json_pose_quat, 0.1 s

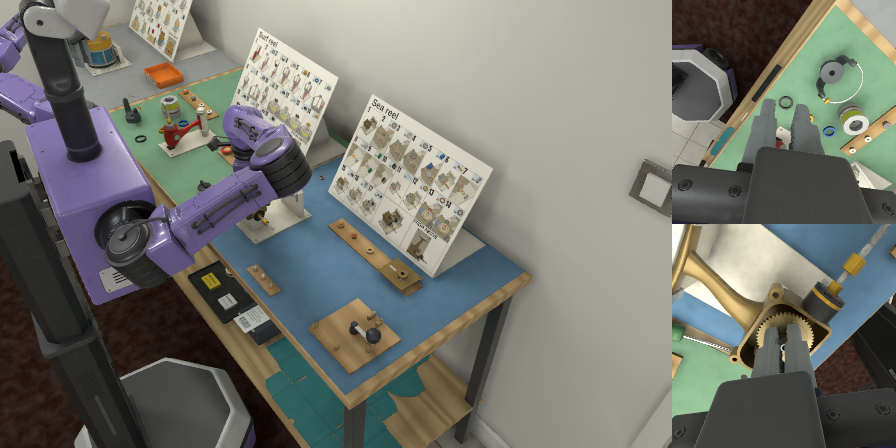R 395 43 113, 0 0 -100, -62 -78 0, 8. L 167 696 256, 0 0 -100, 84 54 0, 17. Base. Camera -10 -1050 1043, 38 64 -67, 86 -51 0
{"right": {"position": [0.395, 0.043, 0.113], "rotation": [0.001, -0.944, 0.329, 0.000], "gripper": 0.008}, "left": {"position": [0.167, 0.696, 0.256], "rotation": [0.001, 0.478, 0.878, 0.000], "gripper": 0.017}, "base": [0.000, 0.000, 0.000]}

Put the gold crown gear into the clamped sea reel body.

{"right": {"position": [0.395, 0.043, 0.111], "rotation": [0.001, -0.945, 0.328, -0.001], "gripper": 0.000}}
